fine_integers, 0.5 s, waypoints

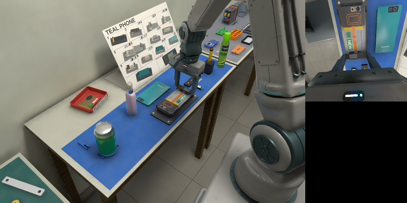R 409 -238 796, 1 1 -100, 100 -10 1, 64. Base. Camera 120 431 1359, 41 -62 -67, -84 -55 0
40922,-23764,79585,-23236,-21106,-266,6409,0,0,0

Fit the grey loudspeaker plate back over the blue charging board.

40932,-23767,78516,-23234,-21105,-266,5365,-25,-4,1
